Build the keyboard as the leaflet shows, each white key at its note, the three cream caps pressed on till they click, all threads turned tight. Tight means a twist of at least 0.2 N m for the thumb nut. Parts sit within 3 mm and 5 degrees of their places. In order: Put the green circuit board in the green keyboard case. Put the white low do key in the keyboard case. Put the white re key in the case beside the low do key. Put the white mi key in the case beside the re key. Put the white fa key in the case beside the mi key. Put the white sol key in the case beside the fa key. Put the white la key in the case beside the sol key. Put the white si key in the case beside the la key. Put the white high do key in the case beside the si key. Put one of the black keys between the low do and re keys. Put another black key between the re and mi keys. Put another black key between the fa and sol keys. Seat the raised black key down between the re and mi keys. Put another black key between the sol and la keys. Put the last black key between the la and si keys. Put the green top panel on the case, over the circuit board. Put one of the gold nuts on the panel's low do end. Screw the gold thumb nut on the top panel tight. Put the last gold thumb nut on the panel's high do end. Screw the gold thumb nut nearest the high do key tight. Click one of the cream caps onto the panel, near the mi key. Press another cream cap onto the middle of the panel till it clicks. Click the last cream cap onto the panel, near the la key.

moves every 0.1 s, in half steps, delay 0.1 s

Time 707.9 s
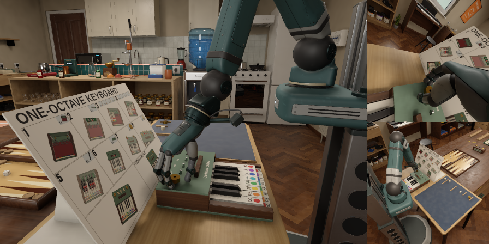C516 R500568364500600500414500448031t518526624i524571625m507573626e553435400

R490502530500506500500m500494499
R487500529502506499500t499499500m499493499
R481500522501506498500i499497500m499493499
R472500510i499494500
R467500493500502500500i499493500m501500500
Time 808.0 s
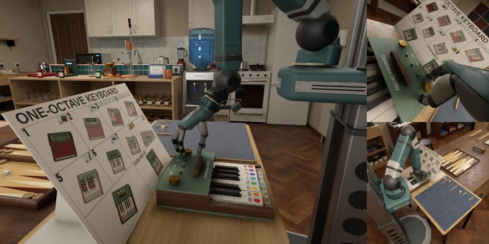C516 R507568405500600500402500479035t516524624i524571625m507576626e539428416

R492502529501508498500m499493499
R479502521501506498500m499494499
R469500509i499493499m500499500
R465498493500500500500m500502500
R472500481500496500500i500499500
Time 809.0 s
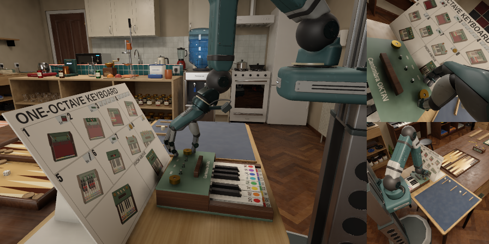C516 R501568404500600500403500478041t511515624i524571625m506571625e539428417

R532500495t506511499
R536500508500500500500t501505500
R528500517500504500500t498499500
R511500524500506500500
R502500529500508500500t498497500
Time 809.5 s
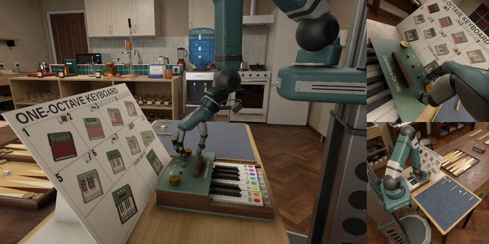C516 R508568404500600500403500477034t517525624i524571625m507576626e539428415

R499502534500510500500m500493499
R492502529499508498500i500499500m500493499
R479502523501506498500i499495500m500494499
R469500509i499494500m500499500
R465500493500500500500m500501500
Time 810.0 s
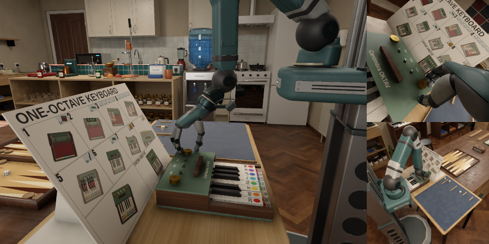C516 R505568410500600500401500483033t515523624i524572625m506569625e538428419

R470500482500496500500i500499500m500502500
R487498477500494500500i500501500
R499498473499494502500
R504500470499492502500t505506500
R509500473500492500500t507508500
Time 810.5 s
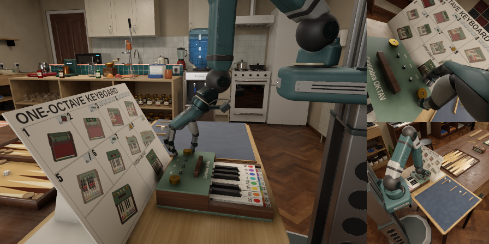C516 R501568405500600500402500479041t510515624i524571626m506571625e538428418

R522500483t508511500
R532498497498498501500t506511499
R536498508t502504499
R528500517500502500500t499499500
R511502524500506500500t498497500
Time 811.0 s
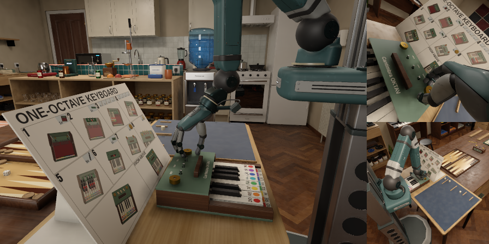C516 R507568403500600500403500476031t518526624i524571626m507573625e540428415

R502502529500508500500
R499502534499510498500m499494499
R492500531499508498500t499499500m499492499
R478500523500506500500i498495499
R468500511500504500500i498493499m500498500
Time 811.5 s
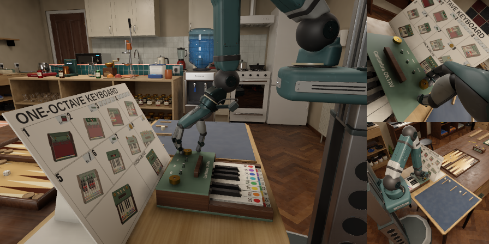C516 R506568409500600500402500482035t516523624i525575626m506570625e539428419

R463500494500500500500m500501500
R472500481500496500500i500499500m500502500
R487500477500494500500i500501500
R499500473500492500500
R504500470500492500500t505505500i500501500
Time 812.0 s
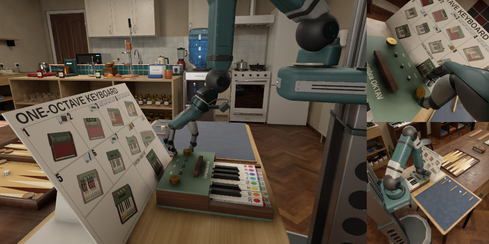C516 R500568407500600500402500480037t509518624i523570625m506571625e538428418

R508500479t510506500
R520498503498502501500t515509500
R520498519498506501500t513511500
R513500517t507508499
R504500507t499501500
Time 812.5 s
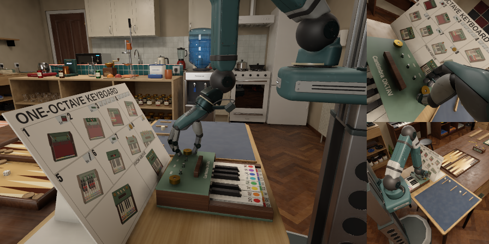C516 R504568406500600500402500480031t519525624i523571625m506571625e539428417

Rt496497500
R501500502t495496500
R501500502500500500500
hold
R500500500
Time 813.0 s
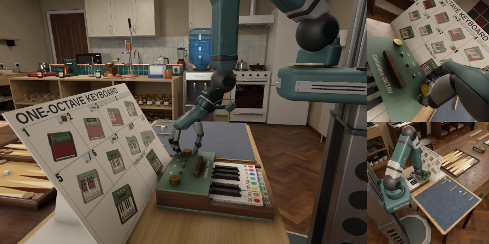C516 R504568406500600500402500480034t516522624i523571625m506571625e539428417

hold
R500500500
hold
R502500491500498500500
R504500478500492500500
R512500476500492500500
R521500494
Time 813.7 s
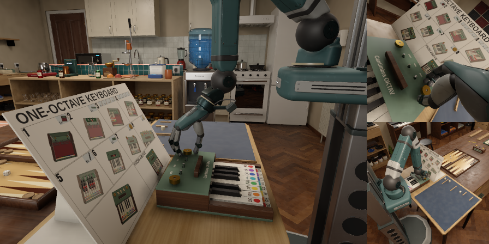C516 R505568404500600500403500478034t515522624i523571625m506571625e539428416

R522500512500502500500
R511500524500506500500
R502500529500508500500
R499500532500508500500m500494499
R494500529500508500500i500499500m500493499
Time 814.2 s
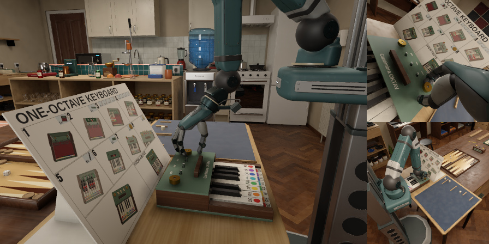C516 R507568406500600500402500479037t515522624i524572625m506576626e539428417

R479500523500506500500i499495500m500494499
R470500511m500499500
R465500495i499496499m500501500
R474500482500498500500i500500499m500502500
R489500476500494500500i500501500
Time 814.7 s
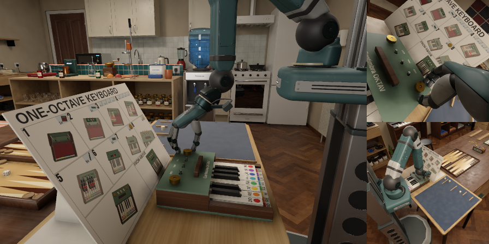C516 R502568409500600500402500483033t515522624i524570626m506570625e538428420

R500500473500492500500
R504500470500492500500t505504500
R509500473500494500500t508506501
R520498482498496501500t509509501
R530498496t506509500
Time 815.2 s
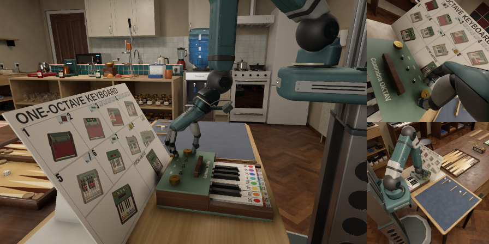C516 R502569403500600500403500477039t513517625i524571626m506571625e539428416

R534500509t501503500
R526500518500502500500t498499500
R511500524500506500500
R502502529500508500500
R499502534500508500500m500494499
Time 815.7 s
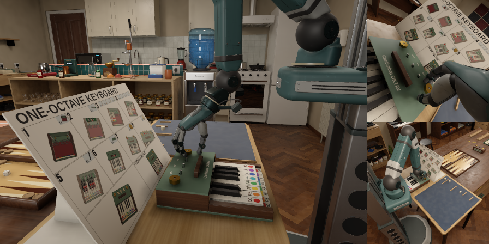C516 R508568405500600500403500478035t516524625i524571626m507576626e539428416

R492500529501508498500m500493499
R479500523499506498500i498495499m500494499
R469500509500504500500i498493499m500499500
R467500493500500500500m500501500
R474500482500496500500i500499500m500502500
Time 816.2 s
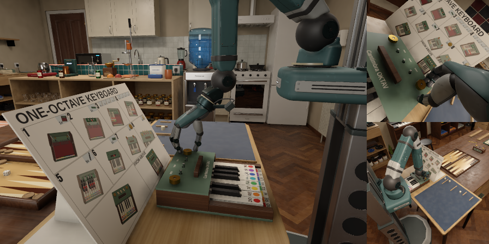C516 R504568410500600500401500483032t516523625i524571625m507569625e538428420

R489500476500494500500i500501500
R499498473500492500500t501501499
R504500470500492500500t504503499
R509500473499494502500t508505499
R520498482499496502500t510509499
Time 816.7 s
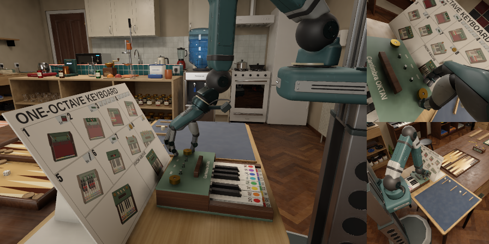C516 R501569405501600500402501478040t508515624i523571625m507571625e539428417

R530498496t506509499
R536500508t502504500
R528500517500502500500t499500501
R511500524500506500500t498498501
R502502529499508498500
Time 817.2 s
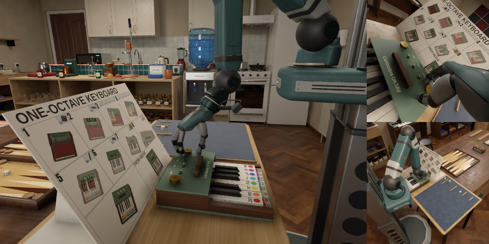C516 R508568404499600500403499476034t517524624i523571625m507575626e539428415

R499502534499510498500m499494499
R492500529501508498500t499499500i500499500m499493499
R479500523502506499500i499495500m499493499
R470500511m500499500
R465500493500500500500i499496499m500501500
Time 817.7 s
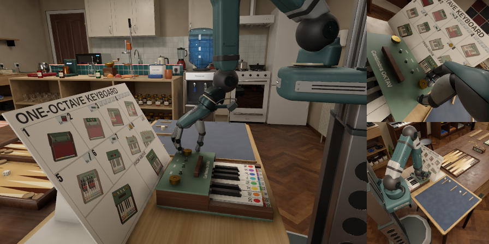C516 R506568410500600500402500483034t516522624i524573626m506570625e539428419

R474500482500496500500i500499500m500502500
R489500476500494500500i500501500
R500500473500494500500t501502500m500501500
R504500470500492500500t504504500
R503498474t508506500
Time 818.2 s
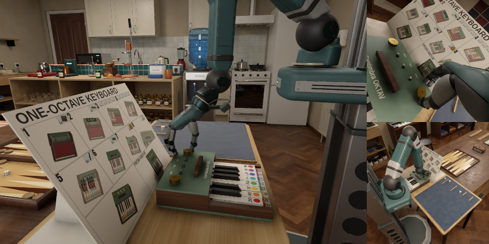C516 R501569406501600500402501479038t508518624i524571626m506571625e538428417

R499498484t511509500
Rt507510499
Rt504509499
Rt501507499
R501500502t499506499
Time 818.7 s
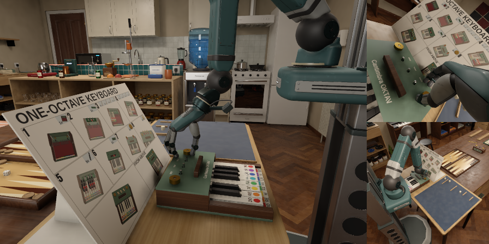C516 R501568402501600500403501477034t519522625i524571625m506571625e539428415

R506500507t497505499
R510500514501502502500t496504499
R514500519t495503499
R513500517504498501500t494501499
R509500510511486503500t493500499
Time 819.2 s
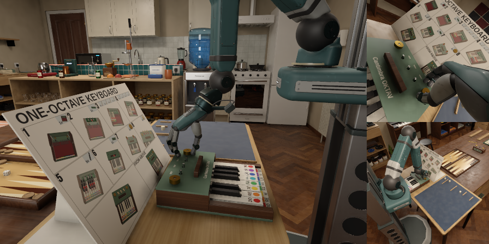C516 R503568405500600500402500478030t520526624i524571625m506571625e539428416

R505500503516476506500t495499500
R503500497519470507500t499497501
R503500497519470507500t501497501
R503500497516476506500t502498501
R504502499511482503500
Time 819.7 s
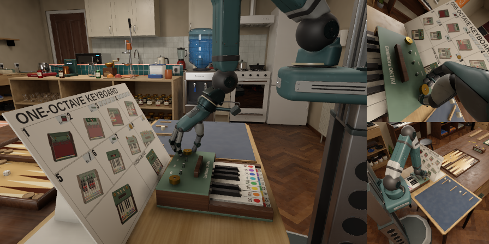C516 R504568406493599513409499459032t514524624i524571626m506571625e539428416

R502502499t501499500
hold
R500502500500500500500
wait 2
Rt500505500i500495500m500495500
hold
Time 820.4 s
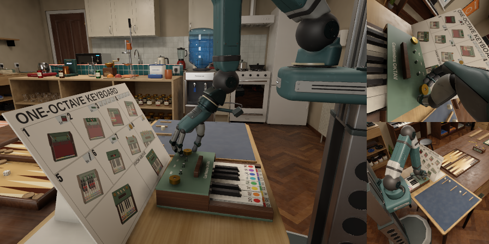C516 R504568406490598518412500452034t515523624i523571625m506571625e539428415

Ri500495500m500495500
R502502501t500504500i500494500m500495500
Rt500499500i500494500m500495500
Ri500494500m500495500
Rm500500499
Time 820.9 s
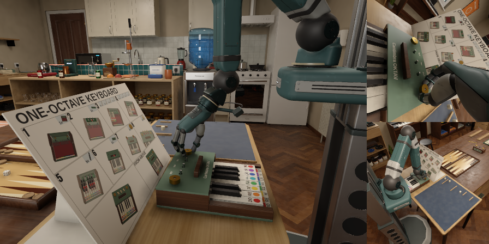C516 R505568406490598518412500452022t515526625i524564626m506564626e539428415

Rt501513497i499494498m500495498
Rt502526492i498488495m500489495
Rt504535486i498483493m499484492
Rm499484492
Ri497483493m499483492
Rt502531487
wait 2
R501502502495508497500
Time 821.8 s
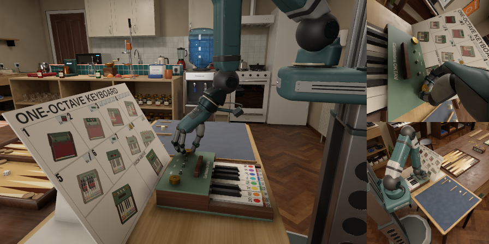C516 R505568406490598518412500452017t517530624i523562625m506562625e539428415

R499502502490516495500
R499502504486524494500
R499502504481528493500
R500502506481530493500
R498500507479532493500
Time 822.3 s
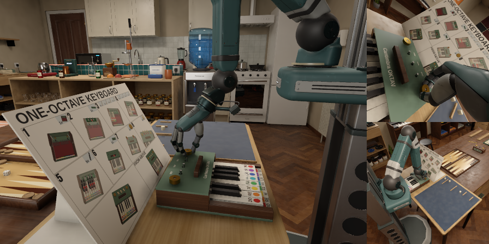C516 R505568406497600507405500468017t514530624i523561625m506563625e539428416

R500502506479532493500
R500502508478532496500
R500502508479532498500i498486495
R500502508479532498500
R500502508480530497500t509532487m499481492
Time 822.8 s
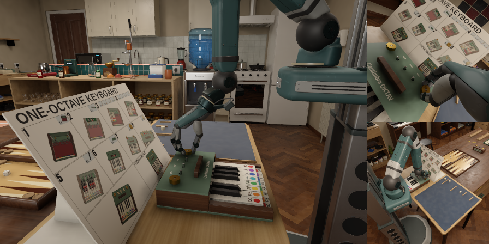C516 R504568406500599490400499494016t511530624i524560625m506564625e538428418

R502502508483524499500
R502502506489514499500
R501502504496506499500
Rt511531487i496485494m498481491
hold
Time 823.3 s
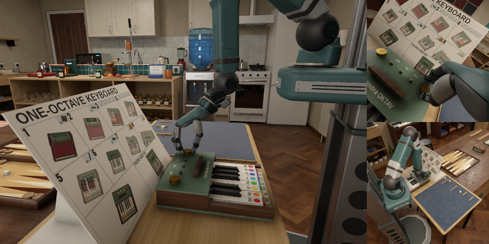C516 R505568406499598480400500507016t510531623i525560625m507564625e537429419

hold
Rt512531487m500482492
hold
hold
hold
Rt513531486i496484493
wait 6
Rt506517495i498491497m501490496
Rt499500500i500499500m500499500
Rt500498500i500502500m500502500
Rt501496500i500504500m499504500
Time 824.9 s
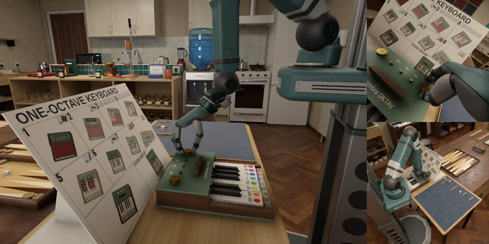C516 R505568406499598480400500507017t512530624i524561625m505564625e537429418

Rt502490500i500511500m500511500
Rt502490500i500512499m501513500
Rt502494501i499509500m502513501
Rt501498500i499503500m502509501
hold
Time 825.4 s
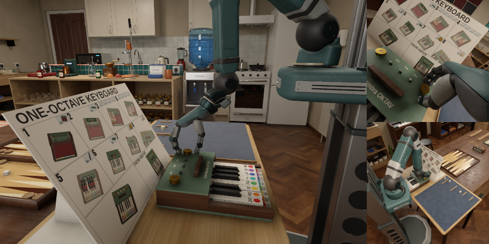C516 R505568406499598480400500508041t514520624i524574625m506576624e537429419

Ri500499500
Ri500499500m501502501
Rm501501501
Rm500500501
R499502498502496499500m500499501
R499502498506490500500
R501502496513482501500m500499501
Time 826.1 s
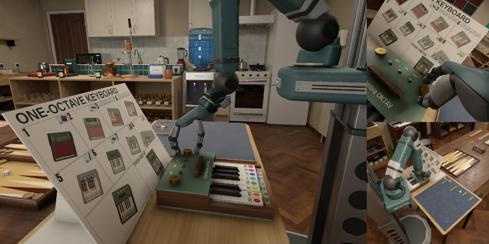C516 R504568406499598481400500506042t515520624i524574625m507579625e537429419

R500502494519474501500m500499501
R500502494521470500500m499498501
R500500494521468500500
R503500495521468502500
R503500495520468505500
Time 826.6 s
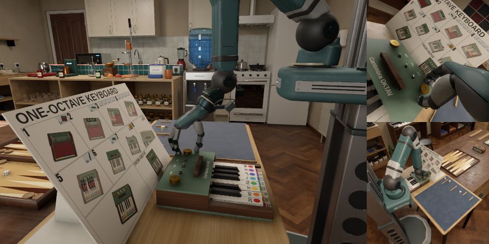C516 R505568406500600498402500482040t515520624i524574625m506576626e539428418

R501500496521470507500m500499499
R501500496521470507500m500498499
R501500496519472507500
R503502497514476506500
R501502498509484504500
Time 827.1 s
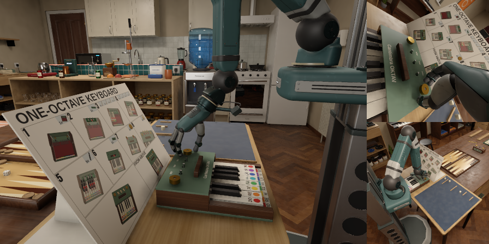C516 R505568406492599515410500457039t515520624i523574625m506574625e539428416

R502502499504492501500i501500500
hold
hold
Rt501504500i500495500m500495500
hold
Rm500495500
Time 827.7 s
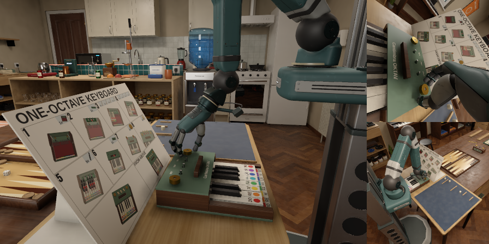C516 R505568406490598518412500452038t515520624i524573625m506573625e539428415

Rt500503501i500495500m500495500
Rt500503501i500495500m500495500
Rt500504500i500495500m500495500
Rt500505500i500495500m500495500
Rt500506500i500494500m500495500
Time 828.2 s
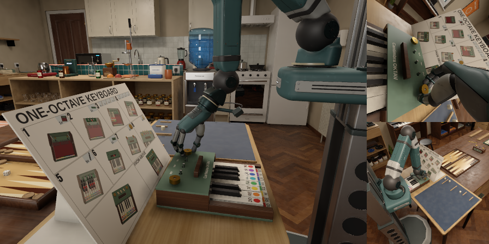C516 R505568406490598518412500452025t515526625i524567626m506565626e539428415

Rt499500500i500494500m500499500
Rt500500499i500494499
Rt500509498i500496499m500495498
R502504501t502523493i499491496m500489495
Rt503534487i498485494m499484492
Rt504536485i497483494m499482492
hold
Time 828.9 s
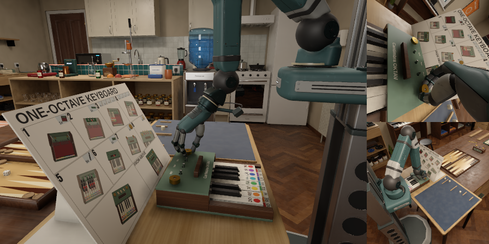C516 R505568406490598518412500452018t515529624i524562625m506562625e539428415

Ri497484494
hold
Rt506535485
hold
R502502501499502498500
R501502502495508497500
R501502502490518495500
R499502504485524492500
R499502504481530491500
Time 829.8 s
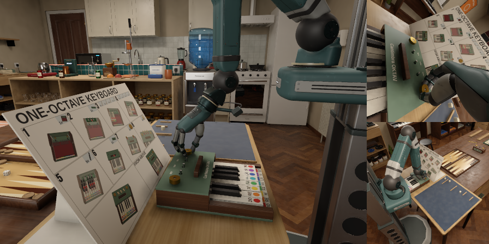C516 R505568406492599515410499457017t513529624i524561625m506562626e539428416

R499502504479532492500
R500502506479532493500t508535485m499482491
R500502506480532495500
R500502506478532496500
R500502508478532496500
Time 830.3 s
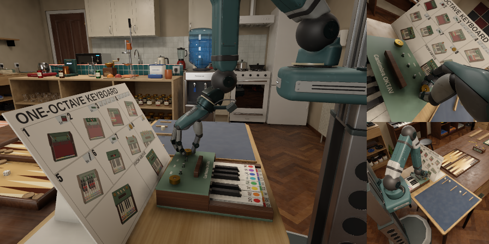C516 R504568406500600499402500481016t515530624i524560625m507563626e539428417

R500502508479532498500
R502502508481528499500m498480490
R502502508483524499500
R502502506489516499500
hold
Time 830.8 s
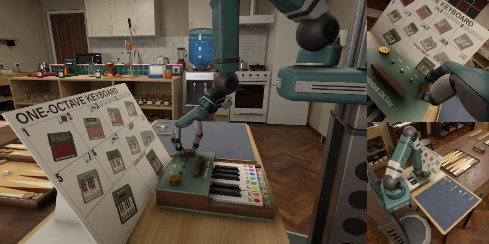C516 R504568406499598482400499504016t513530624i524559625m507564625e538429418

Rt511534485m498478490
hold
hold
R501502504
hold
Rt511534485m494478490
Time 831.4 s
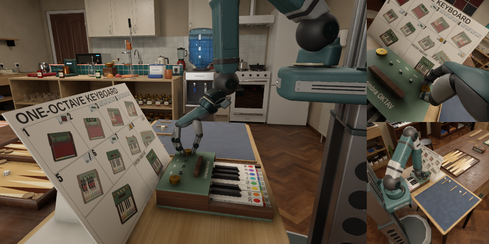C516 R504568406498598480400500507016t513530624i525559625m511564625e537429419

hold
Rt512535485
hold
Rt511534484m501482492
hold
hold
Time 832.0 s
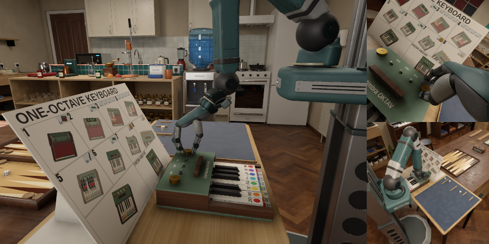C516 R505568406498598481400499507015t515531624i525560625m504562625e537429419

hold
Rt509533485i495484494
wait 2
Rt505518495i498491497m500490497
Rt501500500i501499500m500499500
Rt500498500i501502500m500502500
Rt501497500i500504500m500504500
Rt501491499i500510499m500511500
Rt500489499i500513499m501514500
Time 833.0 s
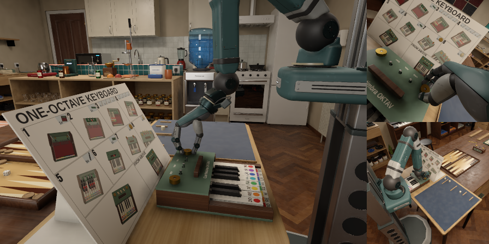C516 R505568406498598480400500507021t515528624i525564626m505564625e537429419

Rt499493500i499509500m502515501
Ri499503500m502511501
Rt500501500m502507501
Rt500501500
Rm501503501
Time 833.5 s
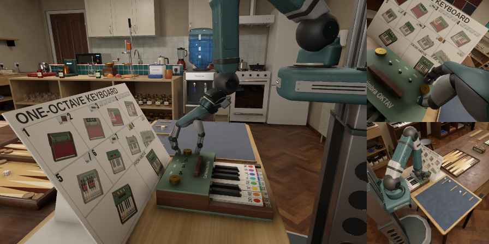C516 R505568406498598480400500508043t515519624i524574625m507579624e537429419

Rm500501501
hold
R499502498502496499500m500500501
R499502498508490500500m500499501
R499502496513482501500m500498501
R500502494518474499500m499498501
R500500494521470500500
